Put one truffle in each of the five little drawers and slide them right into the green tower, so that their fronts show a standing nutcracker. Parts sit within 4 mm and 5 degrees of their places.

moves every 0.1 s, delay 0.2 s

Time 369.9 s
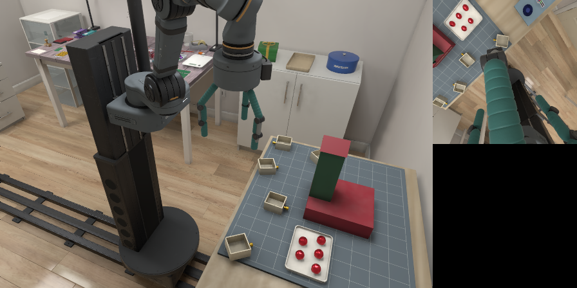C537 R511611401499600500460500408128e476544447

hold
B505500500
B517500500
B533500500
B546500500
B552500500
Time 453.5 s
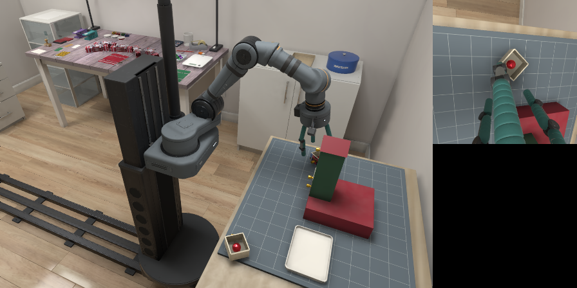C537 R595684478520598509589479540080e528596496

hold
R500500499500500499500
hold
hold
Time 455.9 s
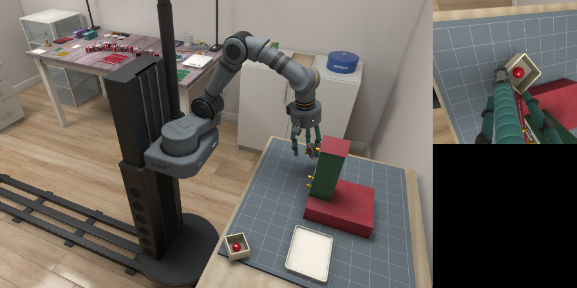C537 R583678469521598503597479515067e521592497

R461482467500521501500
R463483467500519501500
R467484467500517501500
R473485468500515500500
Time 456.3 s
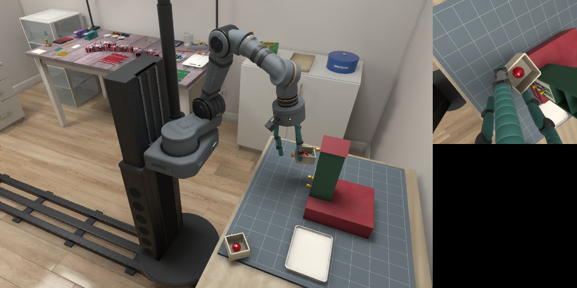C537 R566670456522598496596478483067e509588499

R487489471500512500500
R500493477500508500500
R509497485500504501500
R511499491e509506492
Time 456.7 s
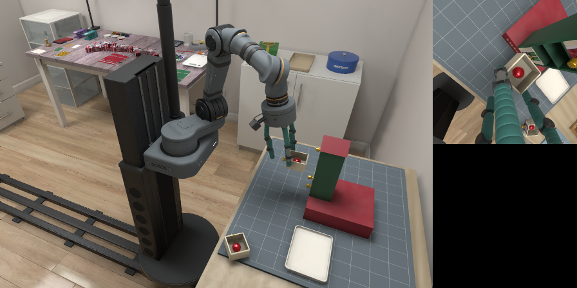C537 R558664443521597492590477463067e506586497

R508500496499500500500
hold
hold
hold
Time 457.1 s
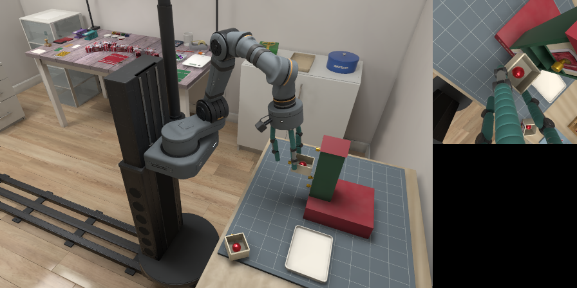C537 R561664440520598491590478461067e510588492

R503500499
R506500498
R508500496
R509500495
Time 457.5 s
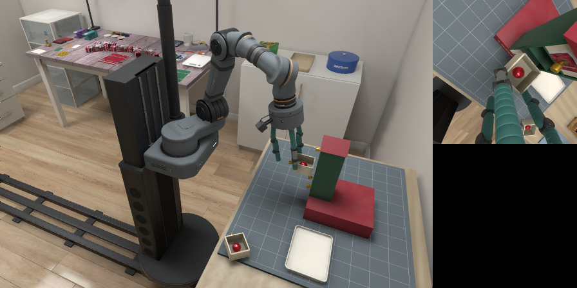C537 R562663439520597491590478462067e510588492

R512500495
R515500494
R516500493
R515500493
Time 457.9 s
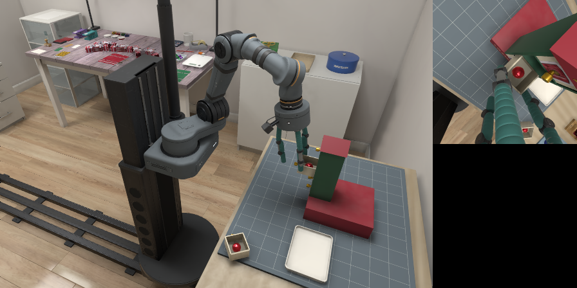C537 R566664437520598491590478462067e513589490

R509500496
hold
hold
hold
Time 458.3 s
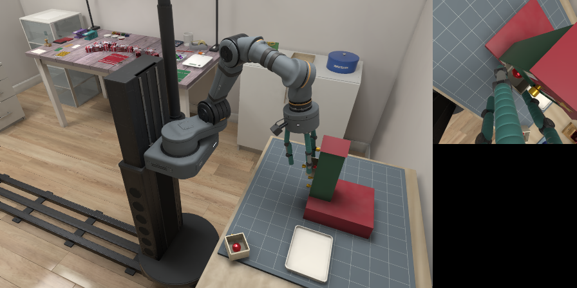C537 R572664435520598491590478461067e518591486

hold
R500500500500500499507
hold
hold
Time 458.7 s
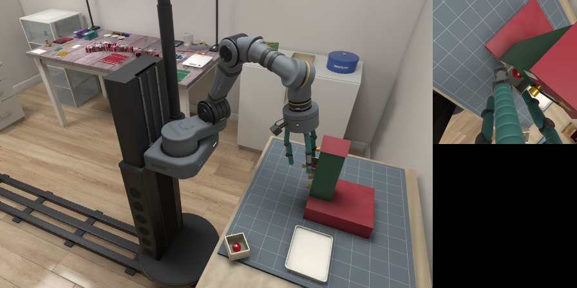C537 R571664435520597491590478461067e517590486

hold
hold
R495500502
R490500504
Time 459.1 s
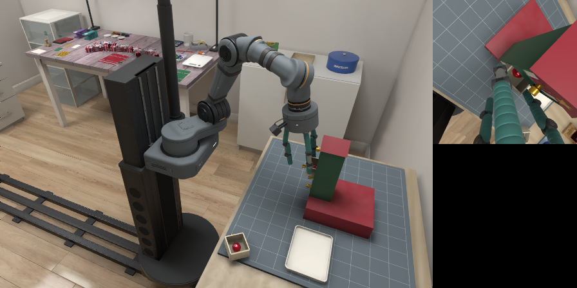C537 R571664435521597491589477461074e517590486

R488501505
R489502505499500499461
R494503503498500497500
R499504500498500495500
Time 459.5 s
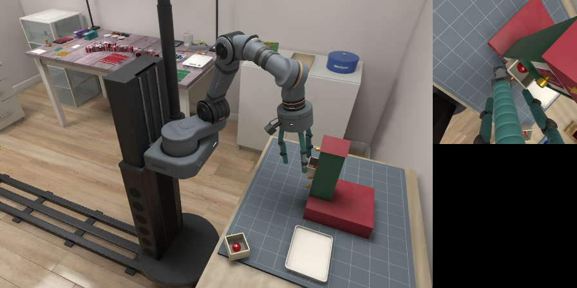C537 R567664437522597491589477462074e514589488

R502507499497500494500
R503507499497500494500
R504504499498500496500
R506501497
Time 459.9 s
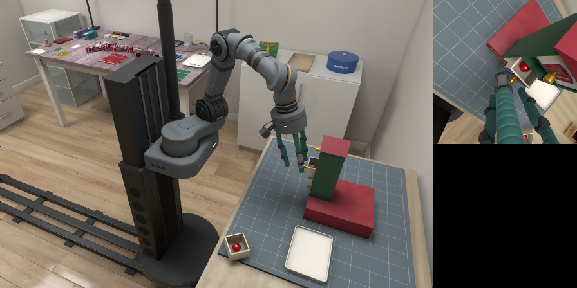C537 R567666437529595487587468463050e510588492

R509501495
R510501495
R510500496
R510500496
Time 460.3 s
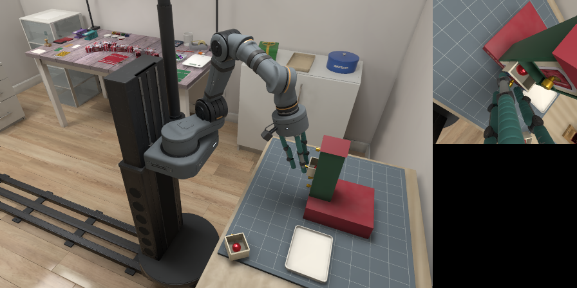C537 R570667436531594487587466463036e511589492

R509500496
R507500497
R505500498
R504500499
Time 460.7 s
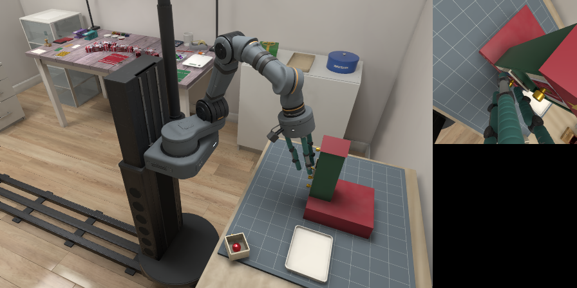C537 R574667434531594486587466463036e514590489

hold
hold
hold
R492499503
R483499506
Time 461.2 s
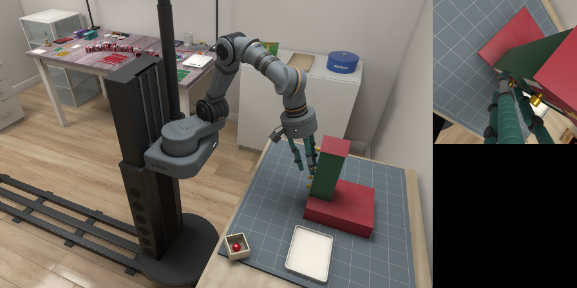C537 R575667434531594486586466463036e515590488

R471499504501503500500
R463501498501507501540
R457507485503514503540
R453511472504519504540
